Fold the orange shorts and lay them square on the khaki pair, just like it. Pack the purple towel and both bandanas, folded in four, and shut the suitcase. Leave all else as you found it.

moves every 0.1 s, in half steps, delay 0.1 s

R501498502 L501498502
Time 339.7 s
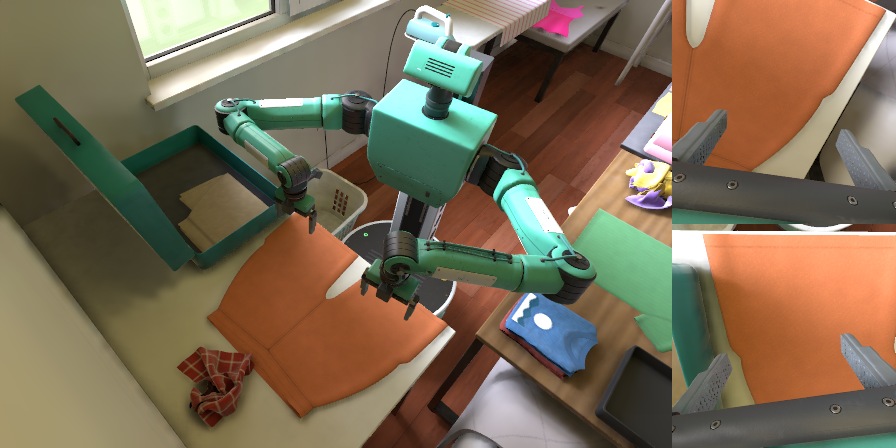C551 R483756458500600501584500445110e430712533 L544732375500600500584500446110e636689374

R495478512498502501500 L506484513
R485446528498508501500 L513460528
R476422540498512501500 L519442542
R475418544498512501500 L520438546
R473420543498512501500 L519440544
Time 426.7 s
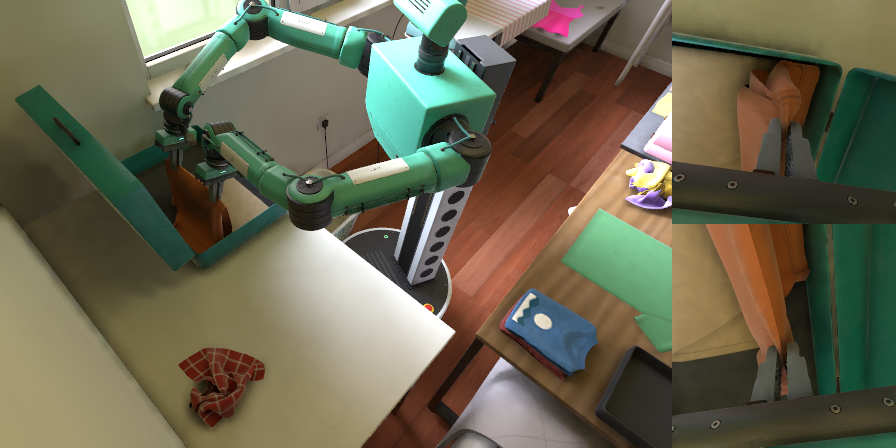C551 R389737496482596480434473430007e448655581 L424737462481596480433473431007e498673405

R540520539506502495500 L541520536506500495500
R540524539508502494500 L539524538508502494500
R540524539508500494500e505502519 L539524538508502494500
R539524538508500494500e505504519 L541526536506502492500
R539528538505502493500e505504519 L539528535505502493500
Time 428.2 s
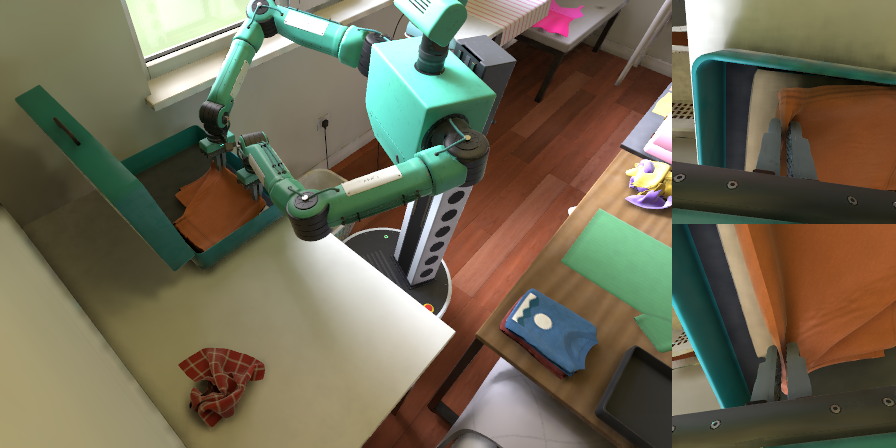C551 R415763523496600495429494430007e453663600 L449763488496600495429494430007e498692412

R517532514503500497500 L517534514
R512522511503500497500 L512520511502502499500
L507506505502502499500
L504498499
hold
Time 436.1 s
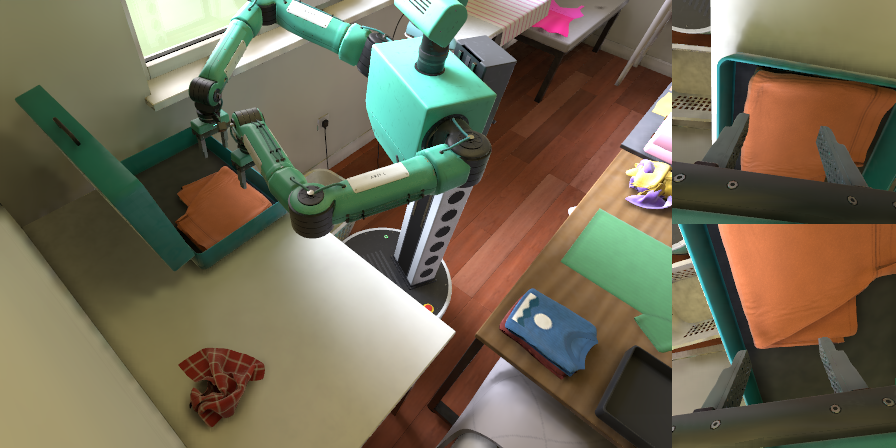C551 R414735516498600497431497428077e454652598 L449734482497600498431497428076e499678404

R489434468 L491434471
R495464481 L497466484
hold
hold
hold
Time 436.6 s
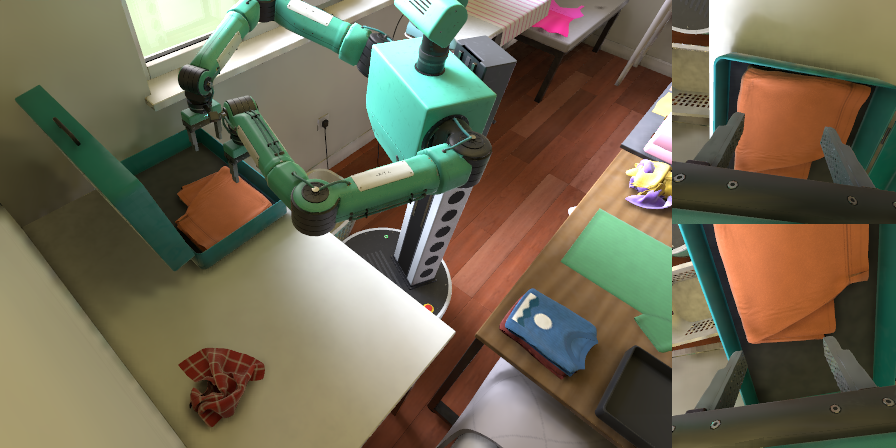C551 R412723511498600498431497428077e454647593 L447724477498600498431497428077e500671401

L503498497
hold
L503500497
R503500497 L503500497
hold
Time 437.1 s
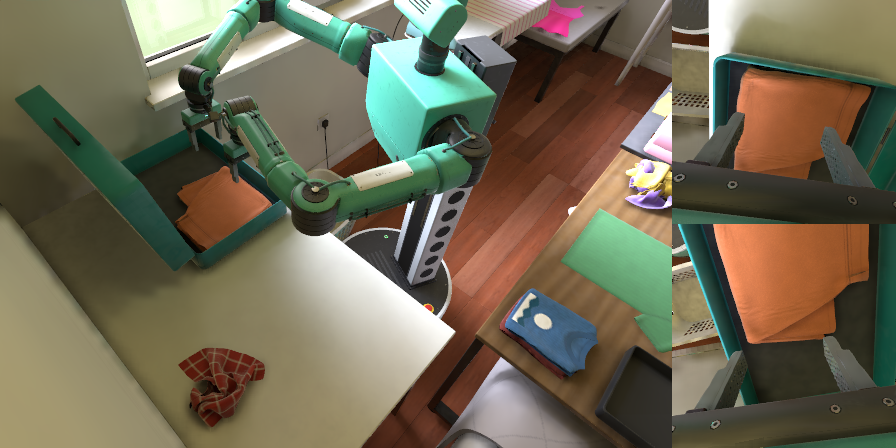C551 R412724511498600498431497428077e454647593 L447724477498600498431497428077e500671401

R504498499
hold
R510494500500500500503 L506494495500498500503
R537480498500504500500e507482505 L522480476500486503500
R570464497500510500504 L540464457501476504504
R590452496500514500500 L551454445504470505500
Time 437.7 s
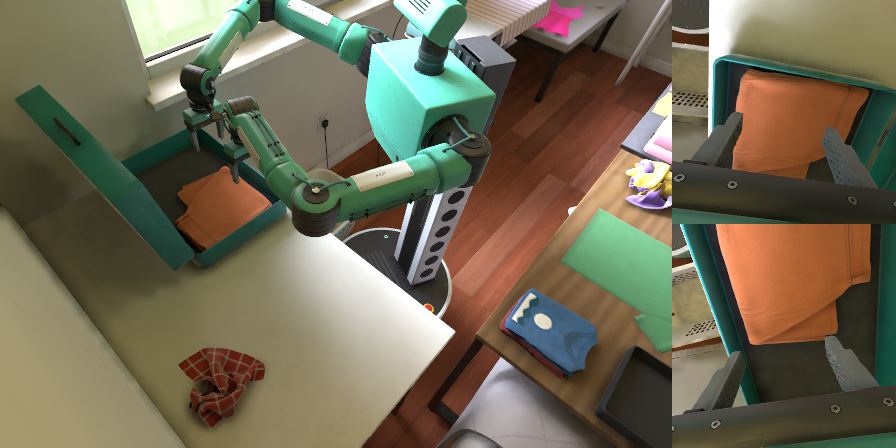C551 R414723511498600497430497429080e454646594 L448723475497600497434496425080e501671399

R594452497502514499503 L552454444504470505503
R590454498502514499500 L549456444504470505500
R590456498502514499503e515470508 L548456445504470505503e544478440
R591456497500514497500e515468506 L549456444503468503500e546476443
R591454497502514496503e514468504 L549454444503468503503e550478448
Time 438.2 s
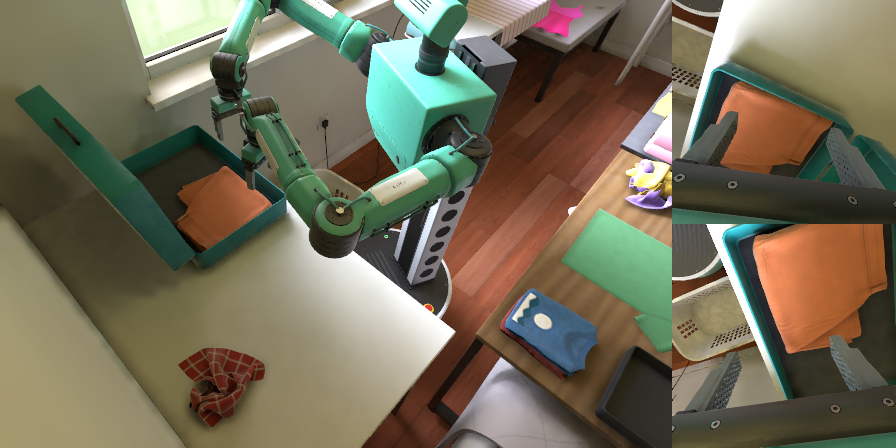C551 R437711510498600498422497438090e459638600 L461711461493600500457496410089e512666382

R590454498503512497500e514470501 L549456444504470505500
R590456498502512499503e516470500 L548456445504470505503
R591456497502514499500e514468499 L548456445503470503500
R590456498500514497503e515466496 L549456446503470503504
R590456498500514497500 L551456445503470503500
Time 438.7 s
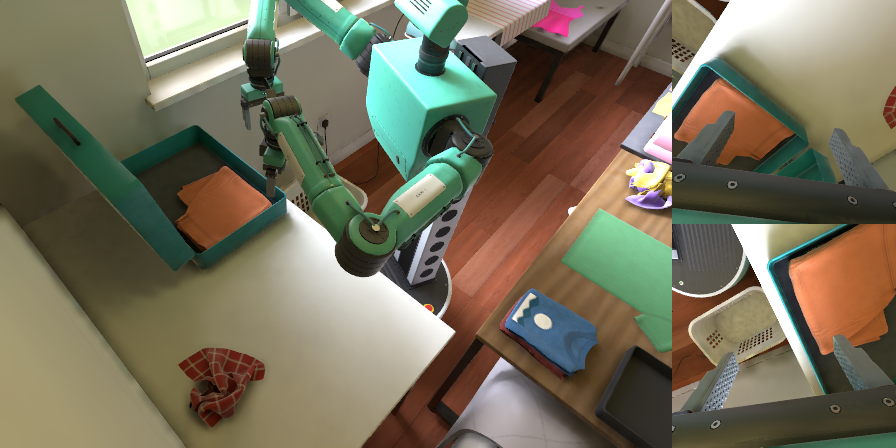C551 R460699509499600499415498448096e464629601 L473700446489599500484498401095e526660368

R584458498502512499500 L548458448501472504500
R556472498502508499500 L530474467503482503500
L511490488
hold
hold
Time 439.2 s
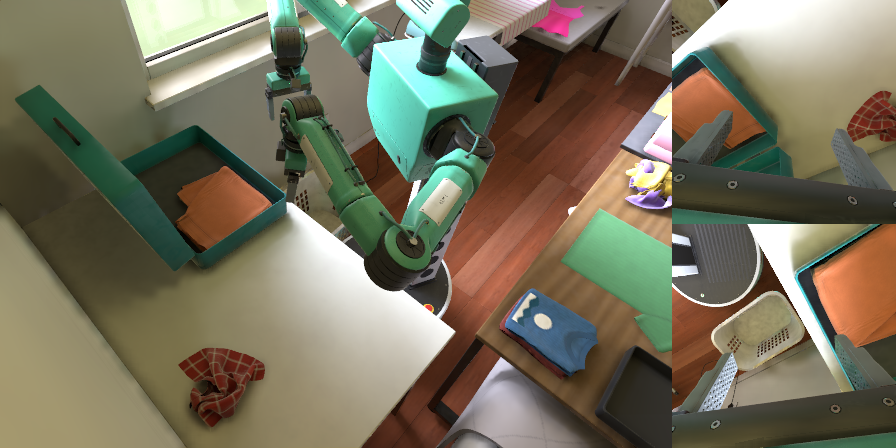C551 R477691509499600500410499455099e467622600 L482692436486599500503501400099e538658360

hold
hold
R506496501 L504496502
L504498505
hold
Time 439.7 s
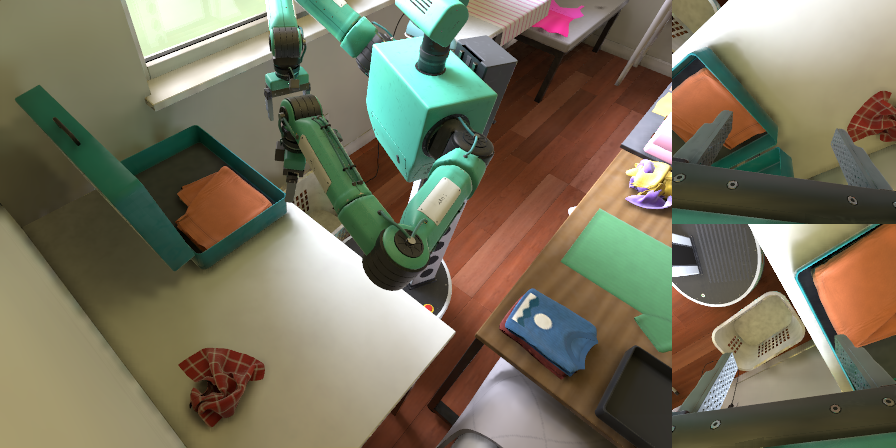C551 R476691509500600500411500455099e467622600 L482692437486599500503500400099e538657360

hold
hold
hold
R494490505505486506500 L509488492497488505500
R485480510509474514503 L514478483493476511503
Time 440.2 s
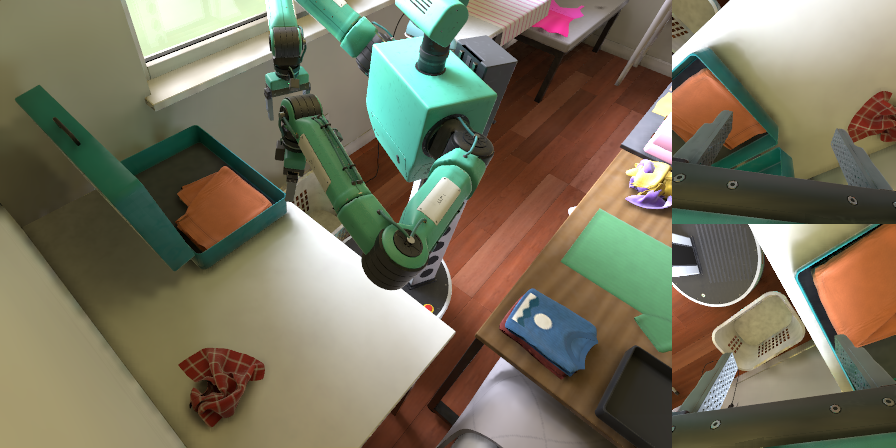C551 R476691509500600500411500455099e467622600 L482692437486599500503500400099e537657360

R483474511513468518500 L521472478492472515500
R485474510513466518500e508480488 L521474478494472515500
R481474508513466518500e510480490 L519474479494472515500
R481474508511466517503 L518474478493472514500
R481474508511468517500 L517472480493472514500e519474495
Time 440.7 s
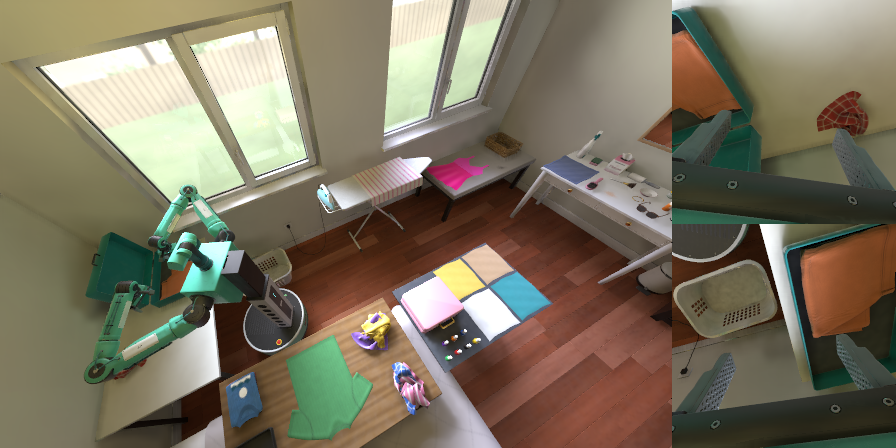C552 R198813443487598514408494461105e227746525 L183813363472596498492496400102e209780274

R486474517516468512500 L510474474498472515503e522460489
R487474515518468513500 L511474472498472515500e527452488
R488474514518468513500 L511472472498472515500e529450489
R486474513518466513500 L510472474498472515500e525458493
R483472514516466512504 L510472474498472515503e524460495
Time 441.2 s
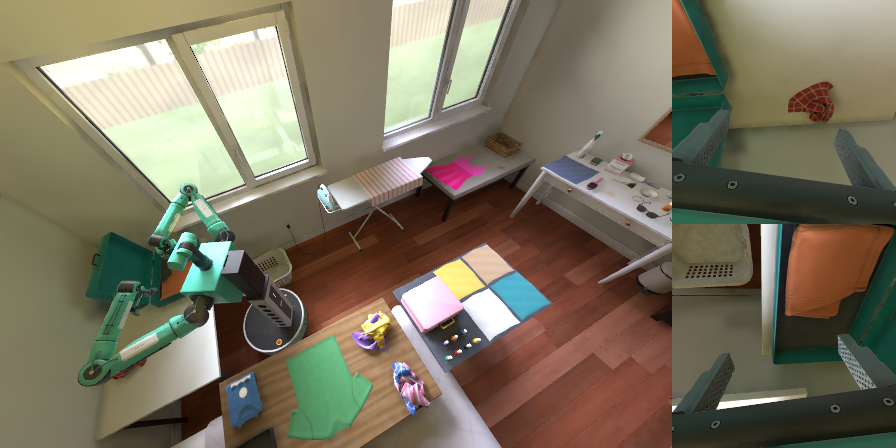C552 R193806447472593523425493434105e229743525 L185806356461591488519495402105e215770271

R483472514516468512500 L510474474498472515500e528454495
R486474513516468512504 L513474473498472515500e532448495
R486474513518468513500 L513472473498472515500e533448498
R487474511516470512500 L512474475498474515500e532454500
R493482508509480508500 L509484484500484509500e521472500
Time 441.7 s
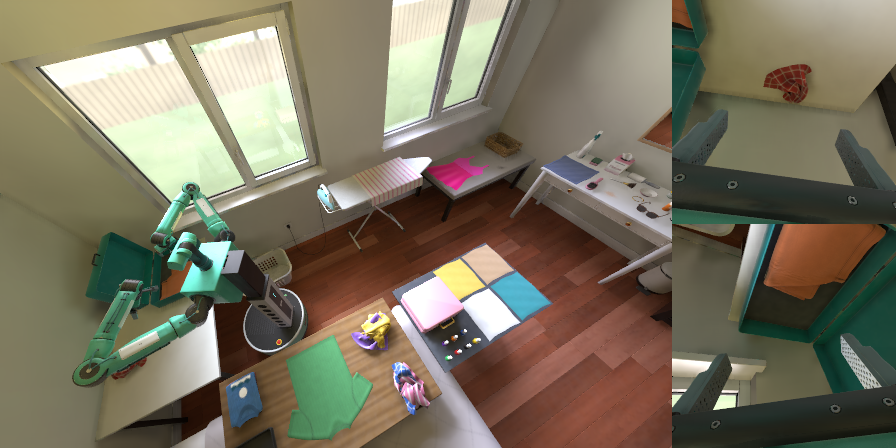C552 R189800451455586525449498414110e232742527 L188799349453585476544499410108e223757270

hold
hold
hold
hold
hold
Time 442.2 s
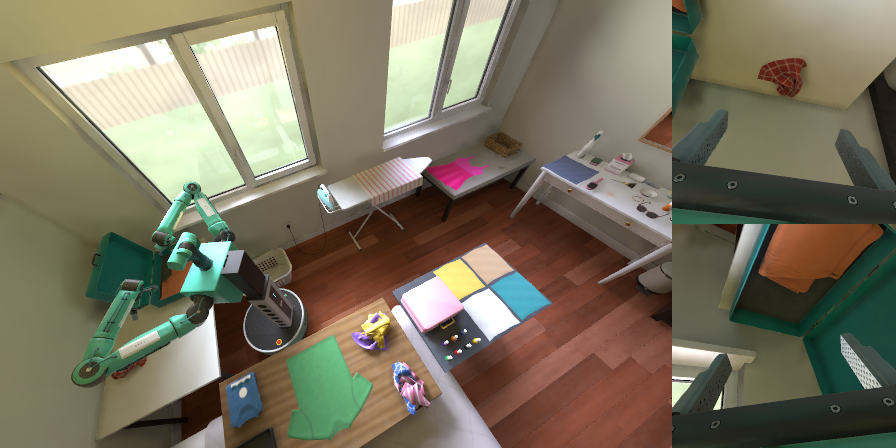C552 R188798451452584525454499411110e233743528 L188798347453584474548500412108e226753270

hold
R502500501 L502498501
hold
hold
hold
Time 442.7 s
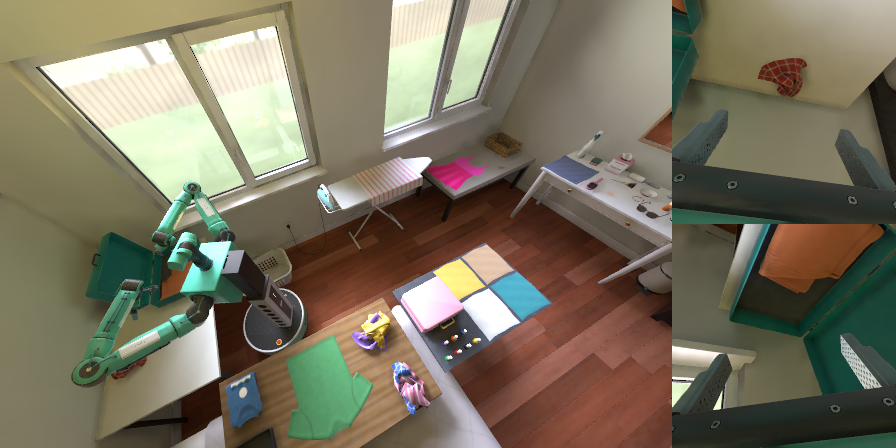C552 R188798451452584525454499411110e233743528 L188798347453584474548500412108e226753270

hold
B500500501
B500500504
B500500508
B500500512
B500500516
B500500521
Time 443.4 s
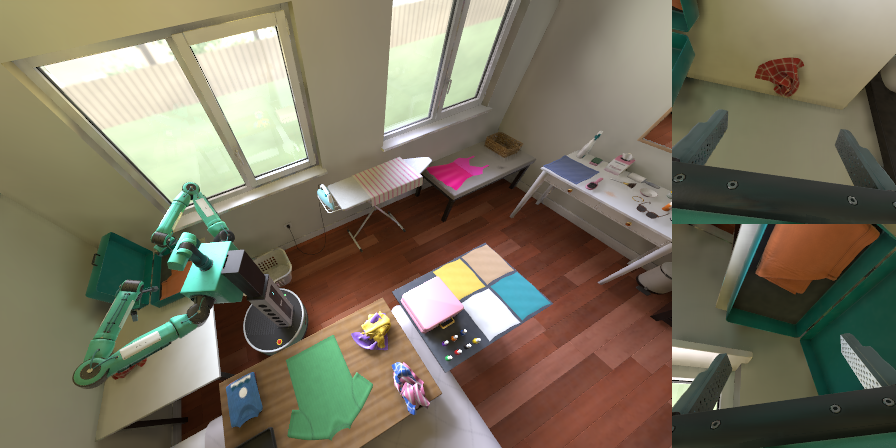C552 R187798449451584524456499410110e231743527 L189798345453584473549500413108e229753268

B500500525
B500500529
B500500533
B500500538
B500500542
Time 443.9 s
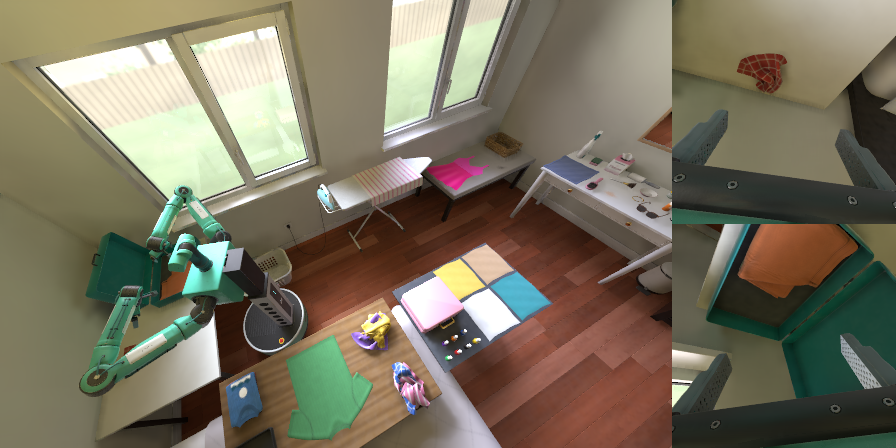C552 R183798438449584519464499407110e219743519 L195798335456584469558500418108e242753262

B500500545
B500500548
B500500553
B500500556
B500500559
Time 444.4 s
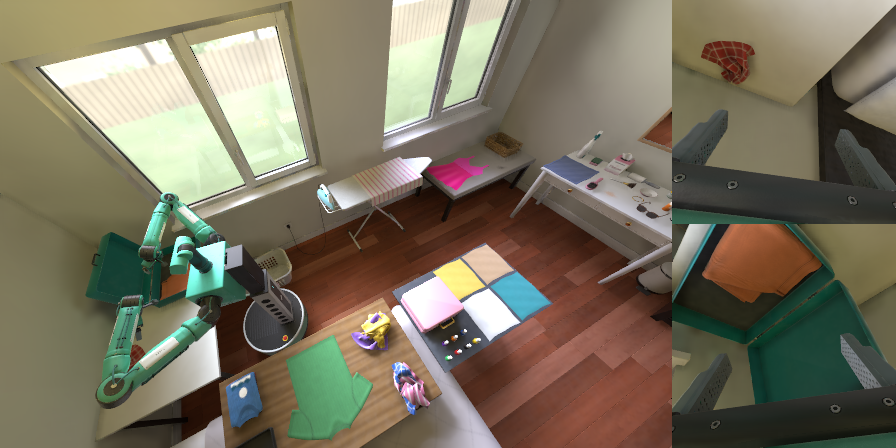C552 R178798417447584510481499402110e200743504 L208798317462584462571500429108e266753254

B500500562
B500500566
B500500568
B500500572
B500500574
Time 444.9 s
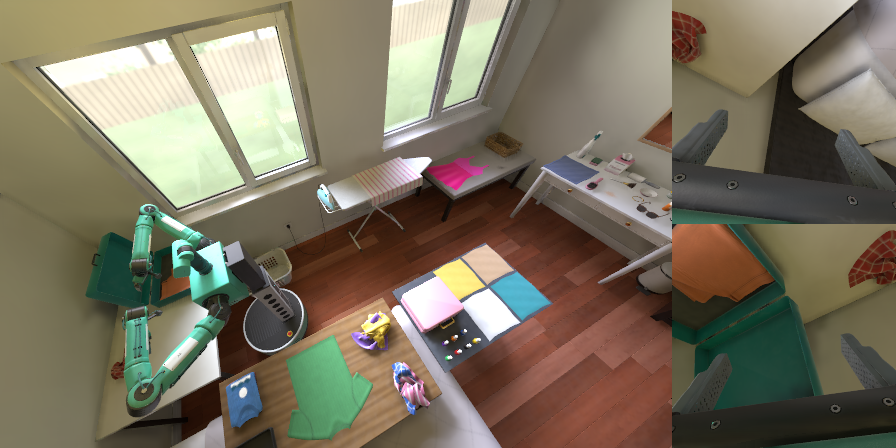C552 R177798391446584499501499400110e179743477 L226798300470584455584500445108e300753249

B500500576
B500500578
B500500581
B500500583
B500500584
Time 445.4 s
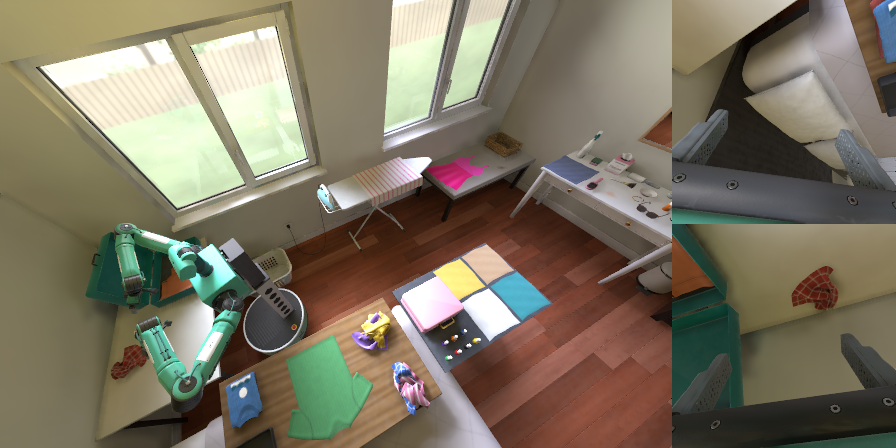C552 R184798357448584484528499404110e162743440 L257798283484584448595500470108e343753255

B500500586
B500500586
B500500588
B500500589
B500500590
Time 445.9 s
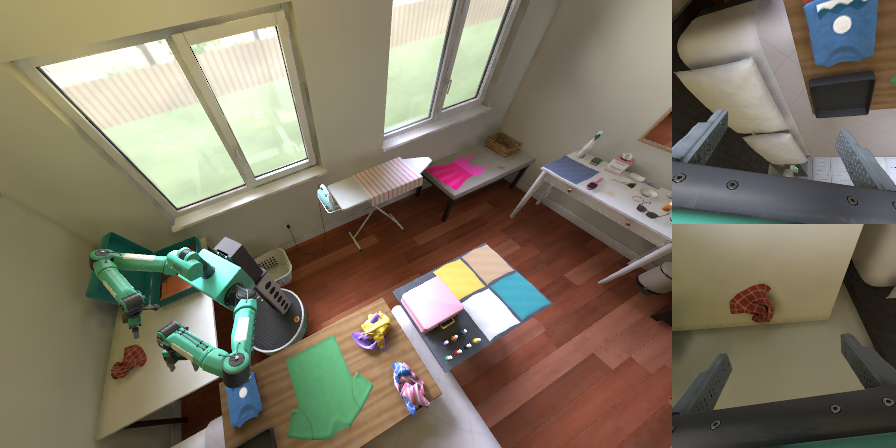C552 R205798320457584467559499419110e156743395 L299798275502584446600500504108e385753275

B500500590
B500500591
B500500591
B500500591
B500500591
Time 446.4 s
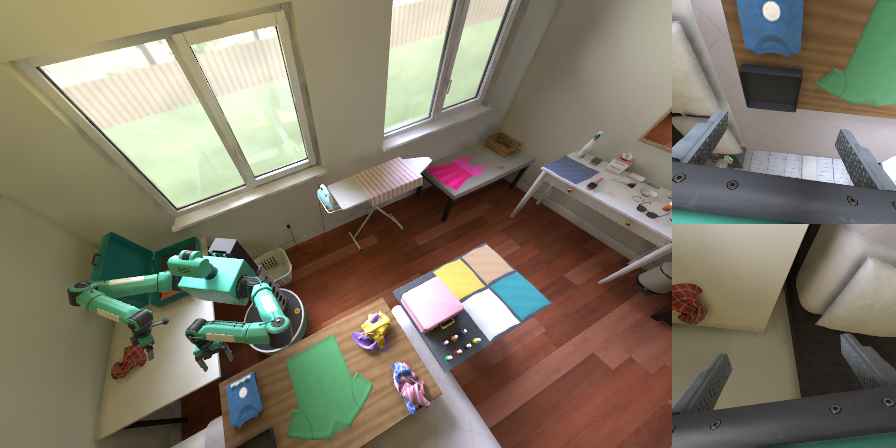C552 R237798293469584455582499443110e166743348 L340798280520584450593500536108e422753309

B500500590
B500500589
B500500589
B500500587
B500500586
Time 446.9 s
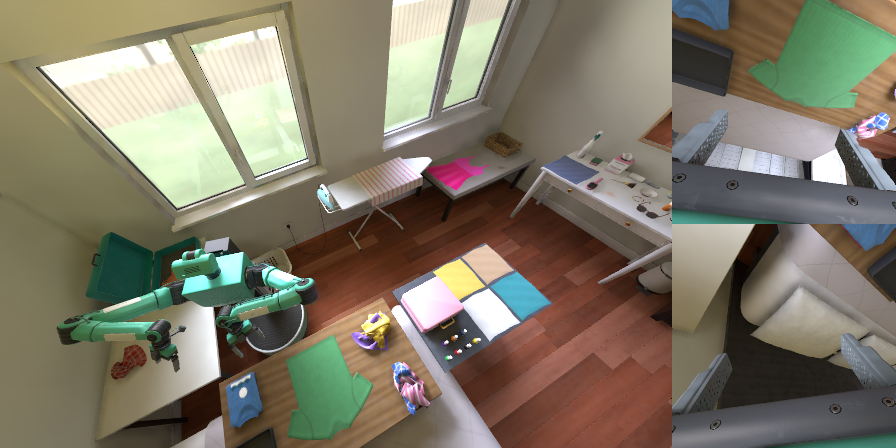C552 R275798278486584448596499473110e190743306 L377798299535584459576500565108e445753352

B500500584
B500500583
B500500581
B500500579
B500500577
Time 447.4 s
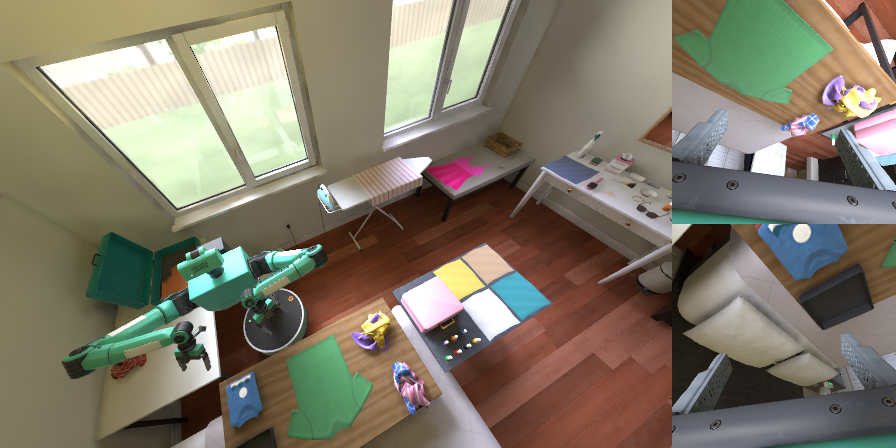C552 R313798275502584446600499503110e224743277 L404798327546584471553500585108e452753398

B500500574
B500500571
B500500569
B500500566
B500500563
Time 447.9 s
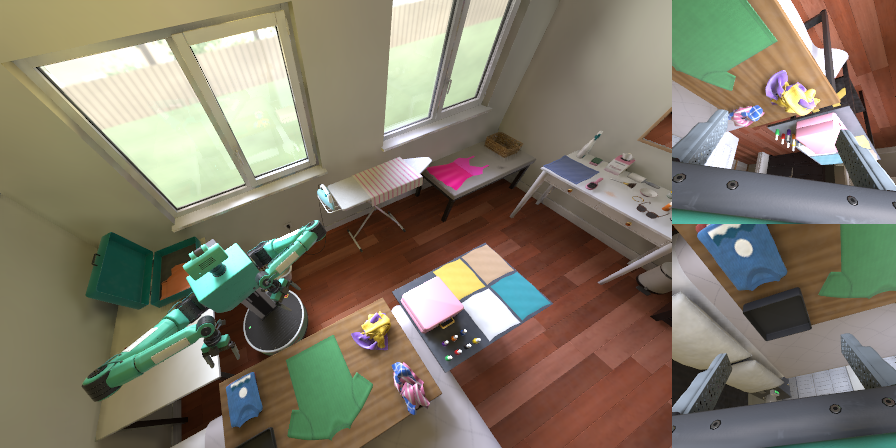C552 R346798283517584448595499530110e260743261 L420798357552584485529500596108e447753438

B500500559
B500500555
B500500553
B500500549
B500500545
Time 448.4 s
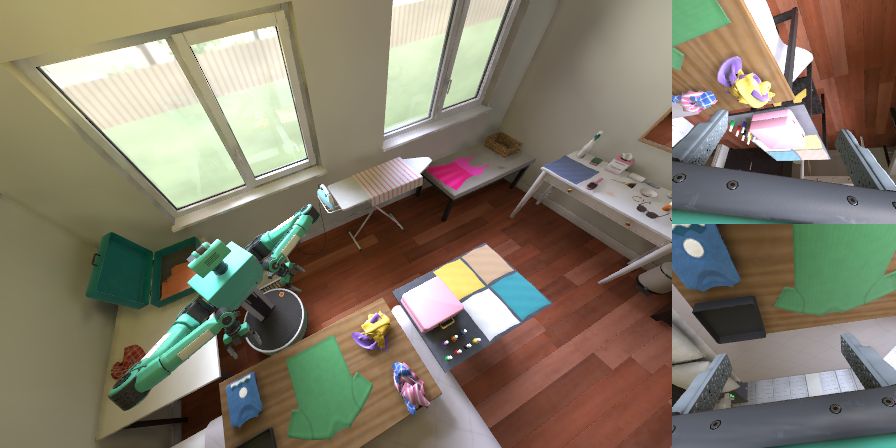C552 R370798295527584453587499550110e290743255 L426798383554584496508500600108e436753468

B500500541
B500500538
B500500534
B500500530
B500500525
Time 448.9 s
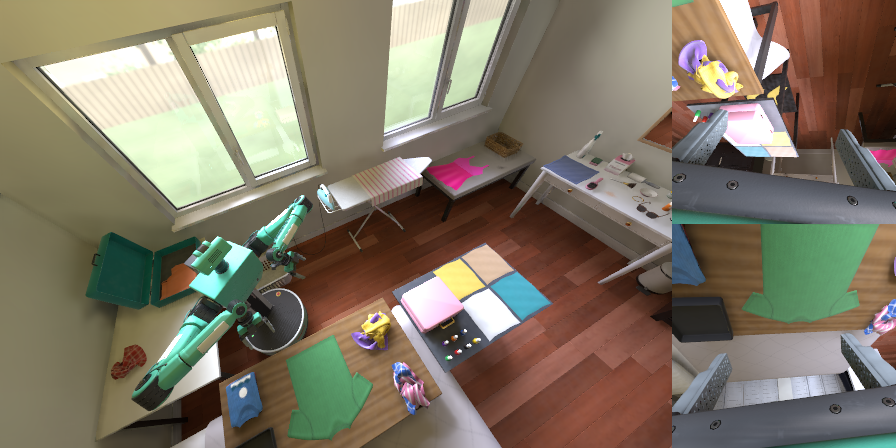C552 R384798305533584457579499561110e312743255 L427798400554584504494500600108e424753487

B500500521
B500500518
B500500513
B500500508
B500500504
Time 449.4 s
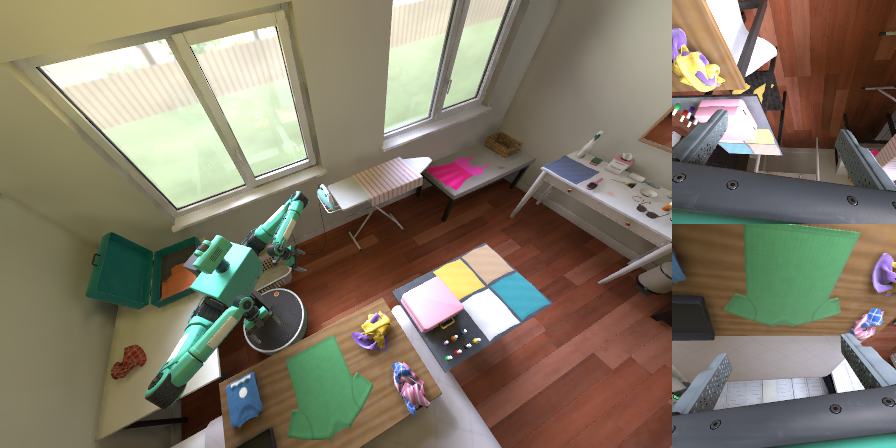C552 R392798313537584460574499567110e323743256 L427798411553584508485500599108e418753496

hold
hold
R512506516503488506500 L498498512501488498500e491484500
R526512528507474513500 L497498526501474498500e479466497
R533516535509468517500 L497498530501468498500e473458499
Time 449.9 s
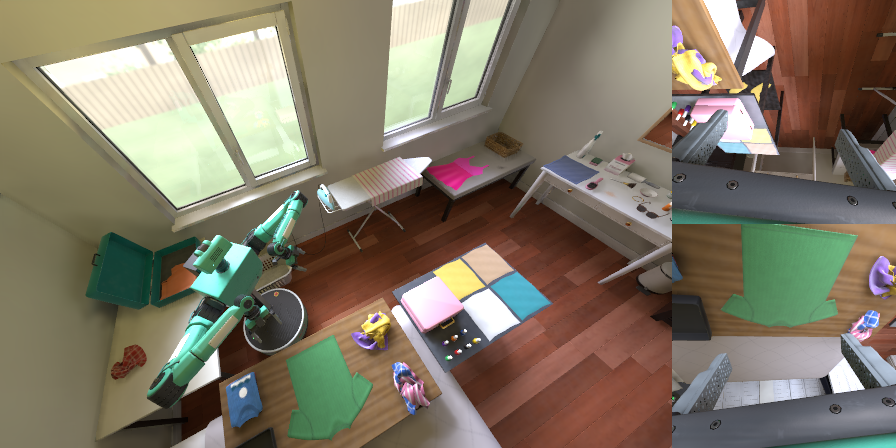C552 R393799314537585462571500570110e324743256 L427798412553584510482499598108e416752497

R532516536509468517500 L495498529501468498500e474460497
R531516535507468516500 L495498529502468497500e474460497
R531516535507468516500 L494498531502468497500e472460496
R531516535509468517500 L494498531502468497500e471460495
R531516535509470517500 L495496529501468498500e473464494
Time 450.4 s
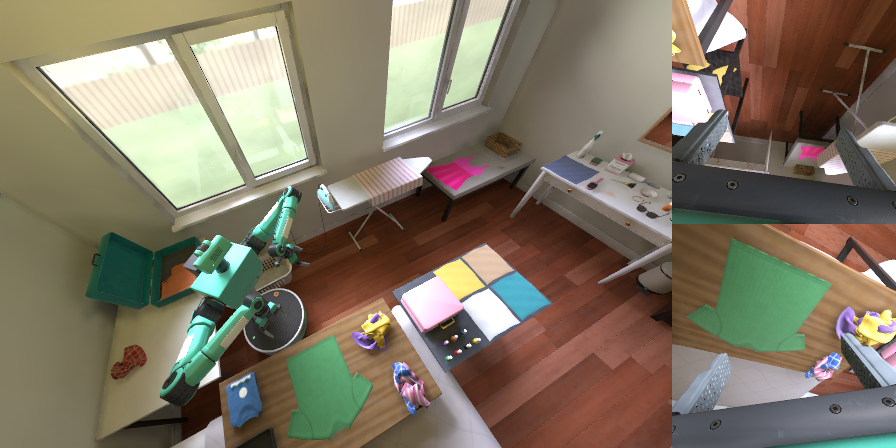C552 R402804323532592479548504588110e334747257 L426798420550583527454499589108e409741497

R530516533507470516500 L495498529501468498500e482476495
R529516534507468516500 L493498528501468498500e491488495
R529516534509468517500 L495498529502468497500
R528514532508470514500 L494498527502470497500
R516508520507482508500 L496498516501482498500
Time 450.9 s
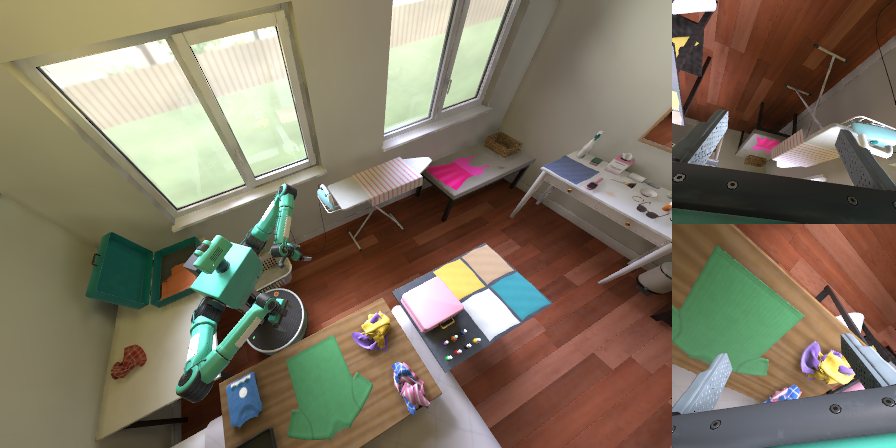C552 R410808332521598494521502598110e345752260 L425798427541581541430499572108e404736496

hold
hold
hold
R498498499 L497498501
hold
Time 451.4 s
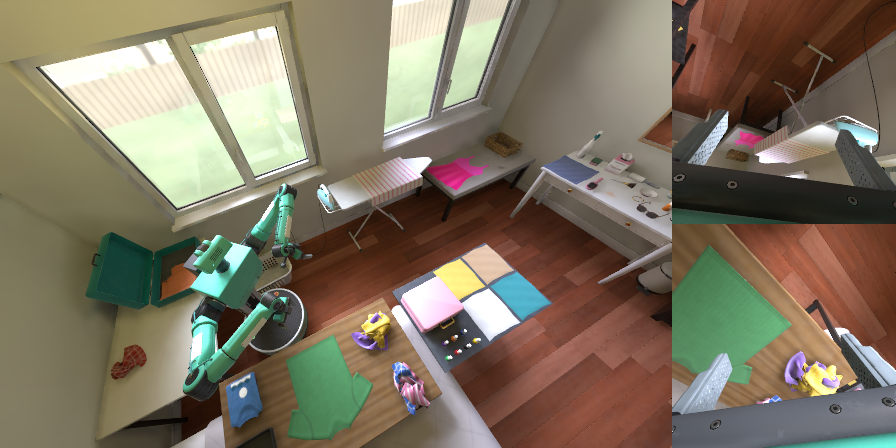C552 R412809335517598498513499599110e348754261 L425798429539581545425500566108e404735496

R501500498 L499500502
R501498498 L499500502
R500498500
hold
hold
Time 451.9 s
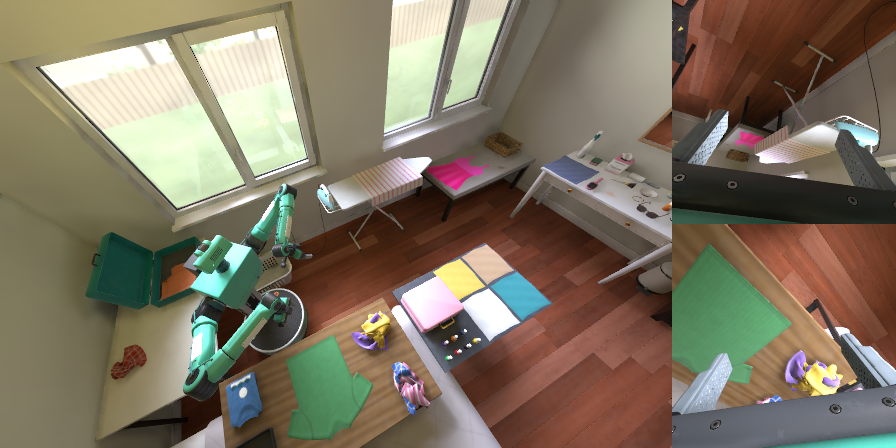C552 R413809334517598498513499599110e348754261 L425798430539581545425500566108e404736496

hold
R488496489498516499500 L499498493500512500500
R476494477498532499500 L500498484500524500500
R469492473498538499500e474484493 L499498481499530502500
R469492473498538499500e473482494 L498498478499530502500
R472494473498540499500 L500500479499530502500
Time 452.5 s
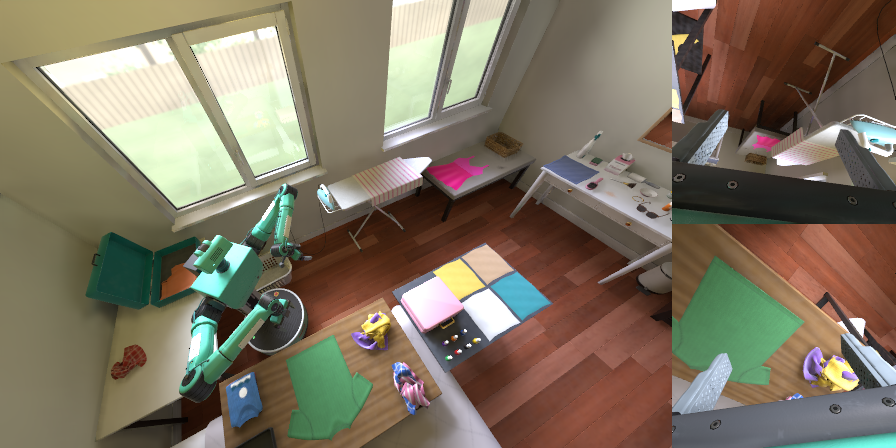C552 R410809331517598494530500595110e344752260 L426798427544581539435499576108e404736497

R472494473498540499500 L500500479500530500500
R471494474498538499500 L500498479498528499500
R471492474498538499500 L498498478497528501500
R471494474498540499500 L497498480499530502500
R471494474498540499500e477488496 L497500480499530502500e500508509
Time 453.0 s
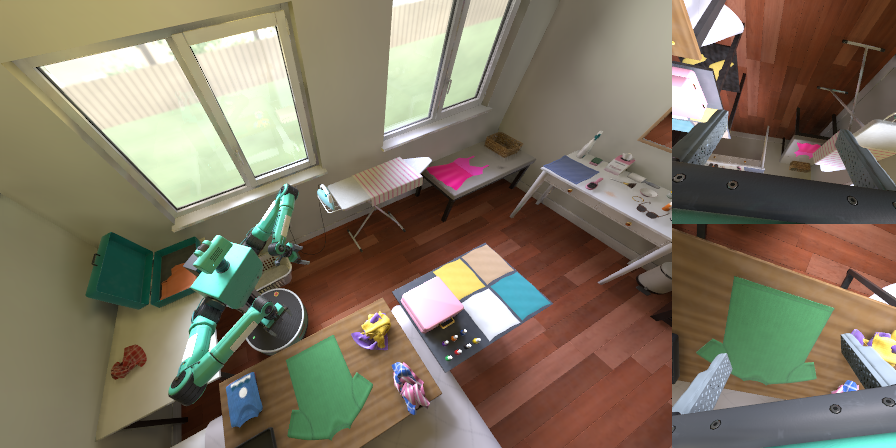C552 R403807324515598487562501579110e337749258 L426798421552582525457500590108e405739499

R471494474498538499500e474488497 L497500480499530502500
R471492474497538498500 L497498480500530500500
R471492474497538498500 L497498480500530500500
R471492474498540499500 L500498479499530502500
R471494474498540499500 L498500478499530502500
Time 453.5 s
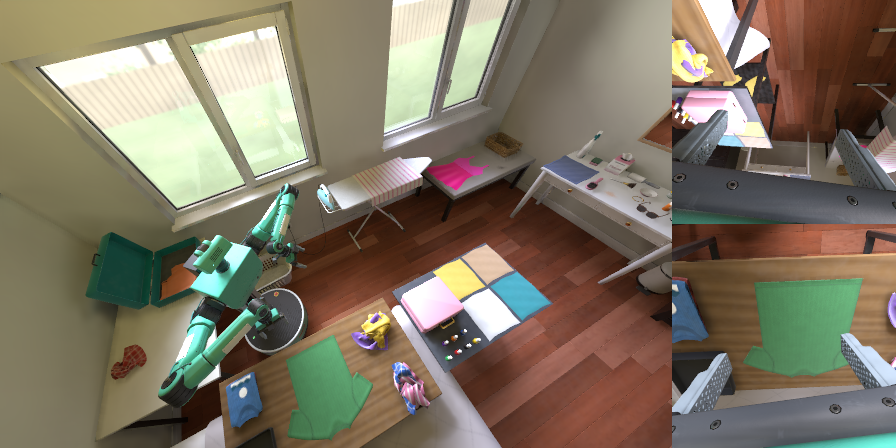C552 R396806317511597481583501555110e331746256 L426798417556582511480500598108e405741502

R470494476498538499500 L497500480499528502500
R470492476498538499500e475492495 L496498479499528502500
R472494477498536499500e475492495 L495498481500528500500
R481496485498524499500 L497498489500518500500
R491498495
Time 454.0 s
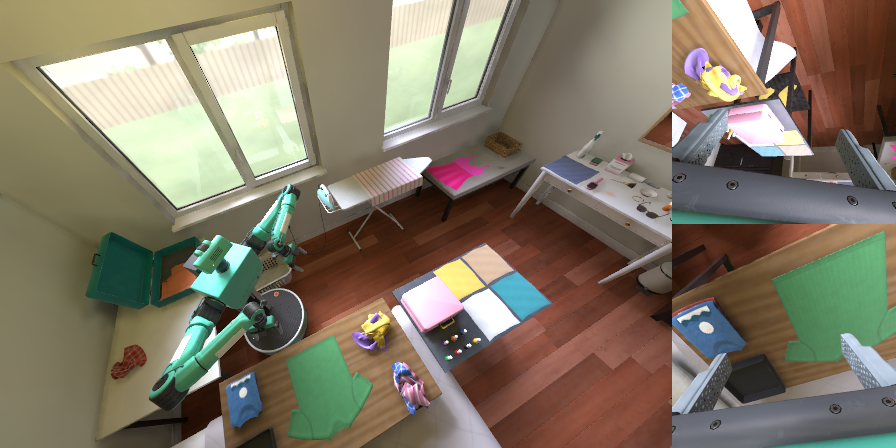C552 R388804310504597476598501519110e324745255 L426798410556583495510500600108e406745505

hold
hold
hold
hold
R496498503 L496498500
R495498502 L496498500
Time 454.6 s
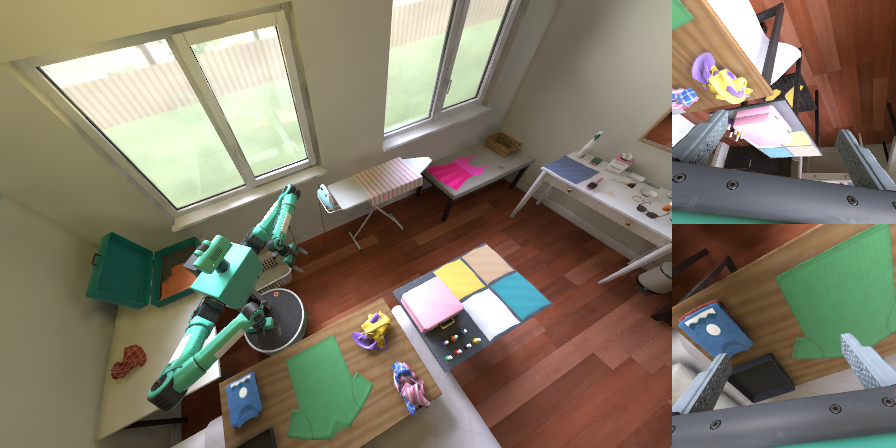C552 R388804309503597476599501515110e323745254 L426798410555583493512500599108e406746506

hold
R497498501
hold
hold
B500500503
B500500511
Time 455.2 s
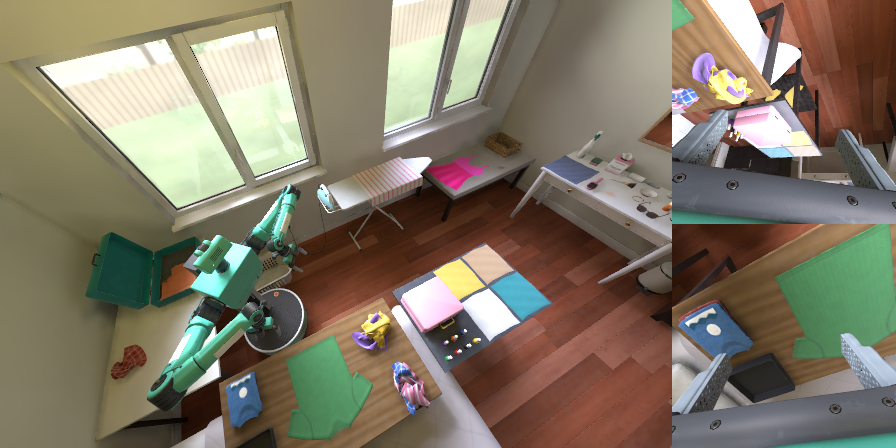C552 R387804310503597476599501515110e323745254 L426798410555583493512500599108e406746505

B500500523
B500500535
B500500547
B500500557
B500500565
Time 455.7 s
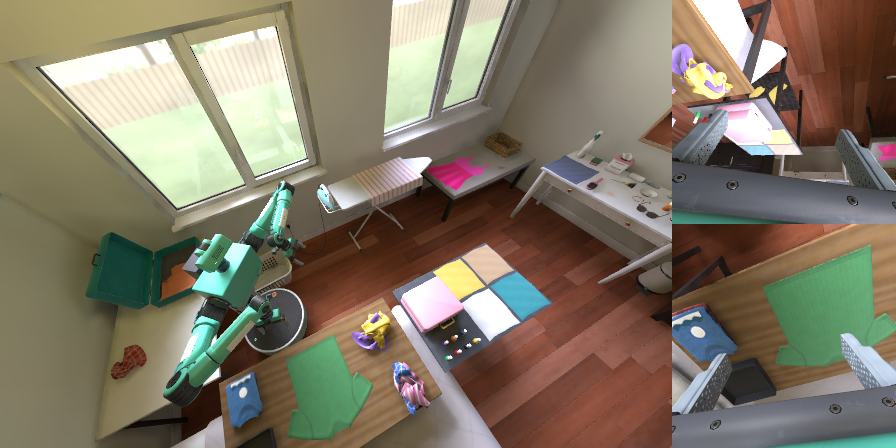C552 R396804318505597476597501525110e337745257 L424798422556583499503500600108e396746515

B500500571
B500500576
B500500580
B500500581
B500500579
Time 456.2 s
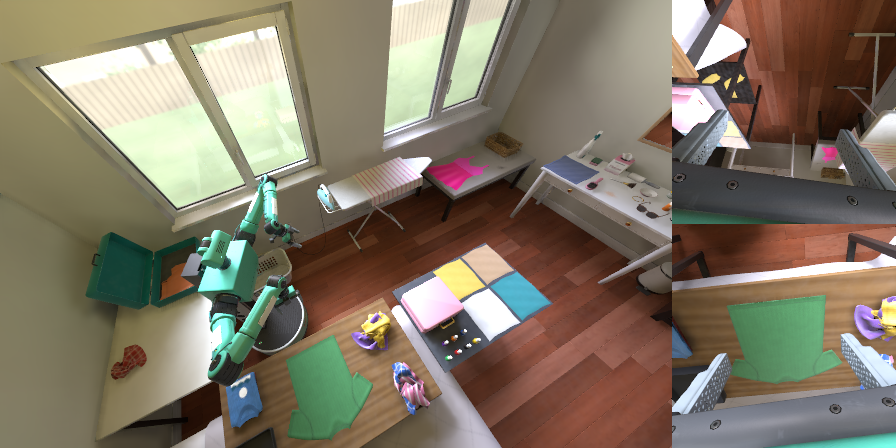C552 R415804349512597479586501552110e373745271 L413798456554583515474500596108e363746535

B500500576
B500500571
L497498498 B500500564
B500500554
B500500543
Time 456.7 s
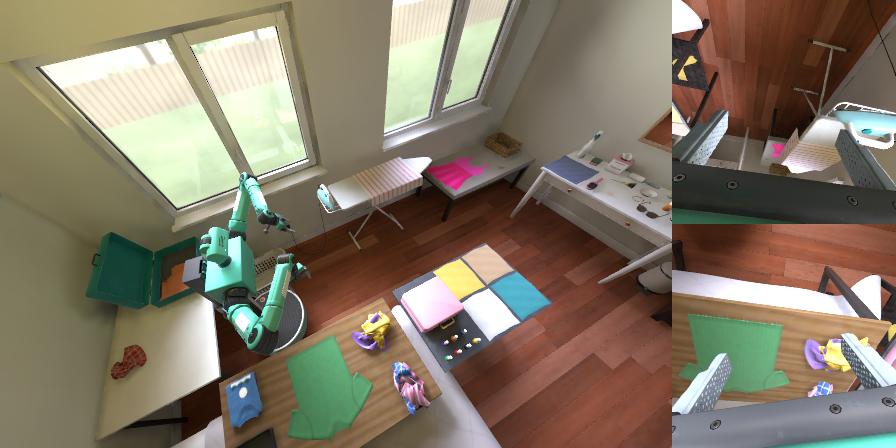C552 R424804380517597482570501572110e404745295 L395798483548583528450500587108e324746547

B500500532
B500500520
hold
B502500501
B506500500
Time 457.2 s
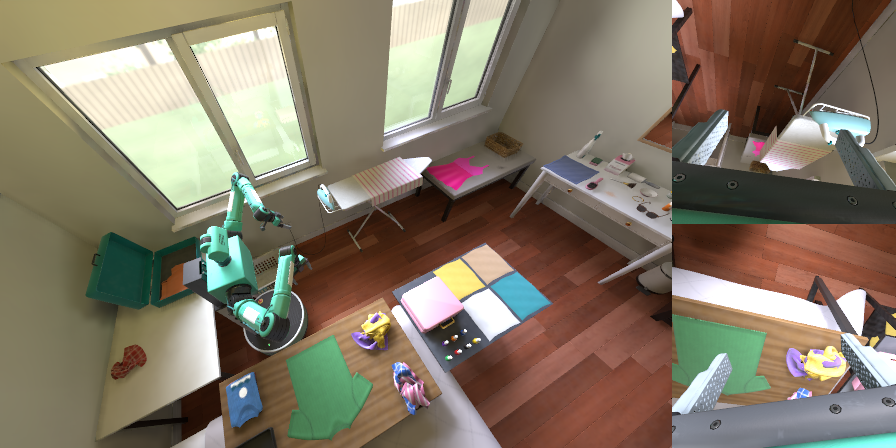C552 R426804390518597484563501577110e415745306 L387798490546583532443500582108e309746548

B510500500
B514500500
B518500500
B521500500
B525500500
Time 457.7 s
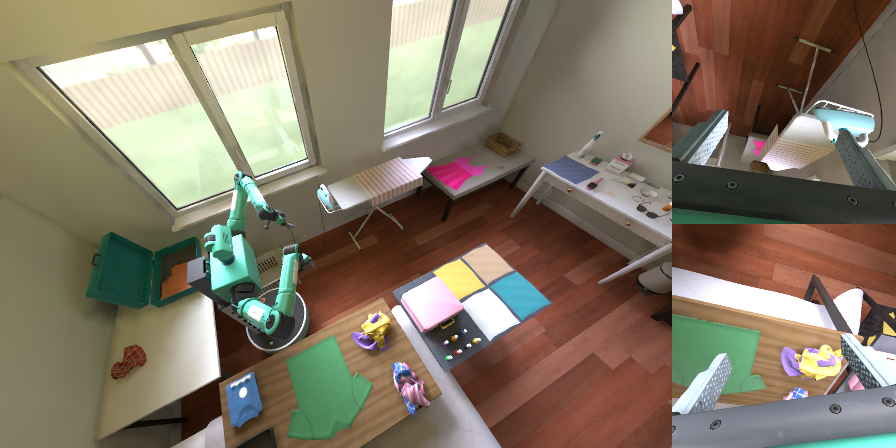C552 R432804392518597484563501577110e420745308 L394798493546583532443500582108e315746550

B529500500
B532500500
B535500500
B539500500
B543500500
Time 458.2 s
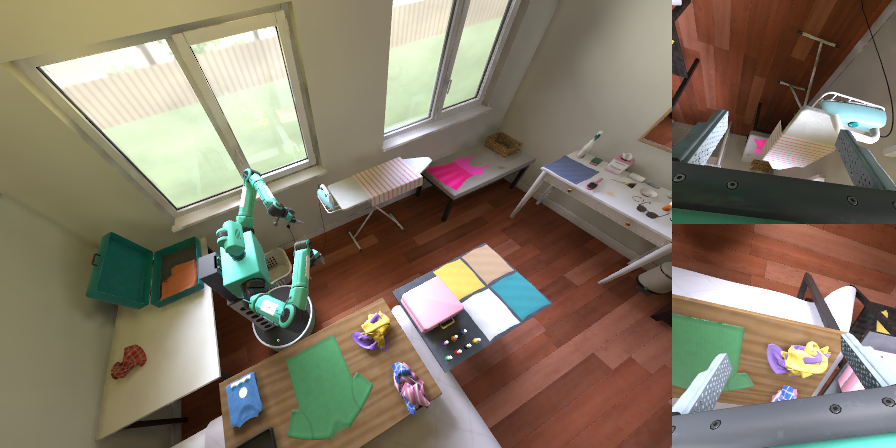C552 R447804399518597484563501577110e434745314 L409798499546583532443500582108e329746556

B546500500
B549500500
B551500500
B554500500
B556500500
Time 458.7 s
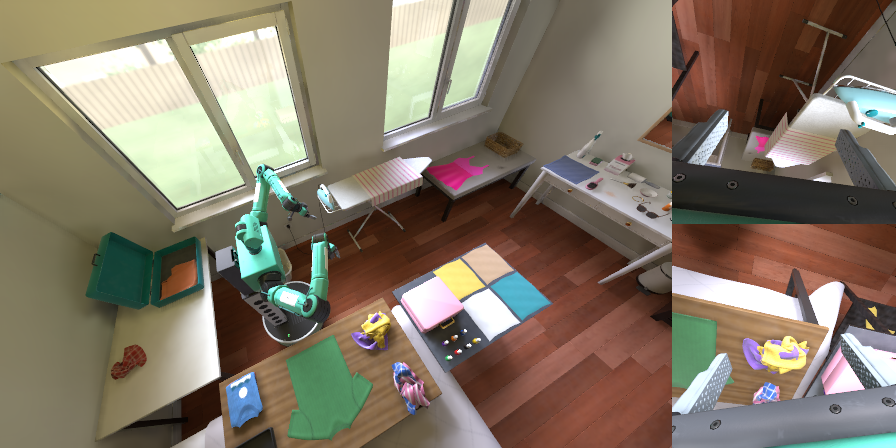C552 R471804408518597484563501577110e457745323 L432798509546583532443500582108e351746566

B558500500
B560500500
B562500500
B564500501
B565500501
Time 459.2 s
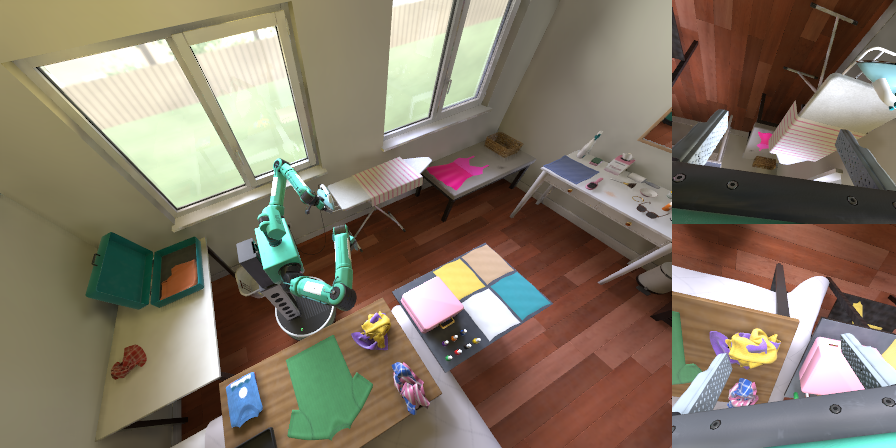C552 R496804419518597484563501577110e485745335 L458798519546583532443500582108e380746578

B566500500
B567500500
B568500500
B568500500
B568500500
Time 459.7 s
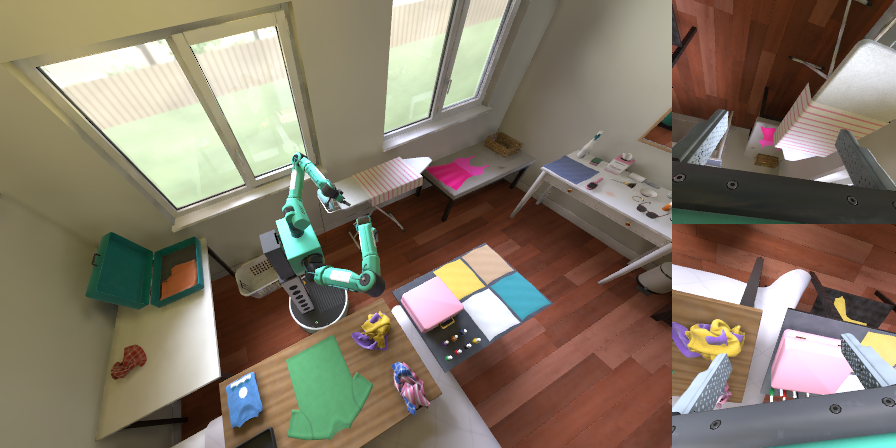C552 R529804433518597484563501578110e518745349 L490798533546583532443500582108e412746591

B568500500
B569500500
B568500500
B567500501
B566500501
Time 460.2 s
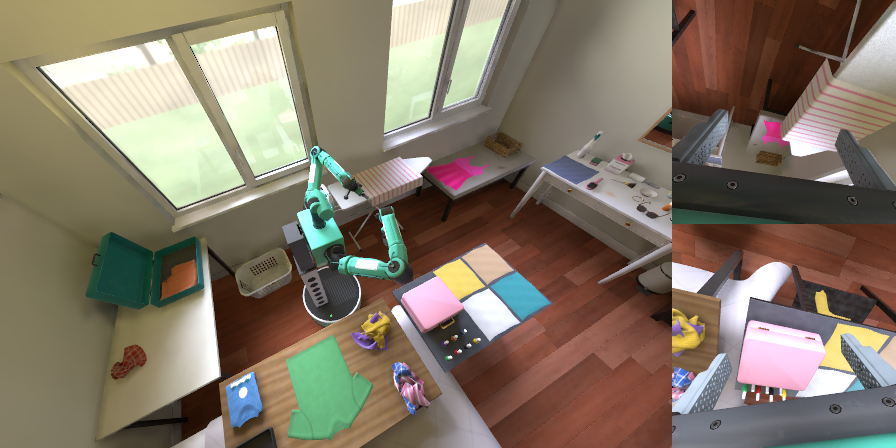C552 R565804448518597484563501578110e551745363 L527798548546583532443500582108e445746605

B566500500
B564500500
B562500500
B561500500
B558500500
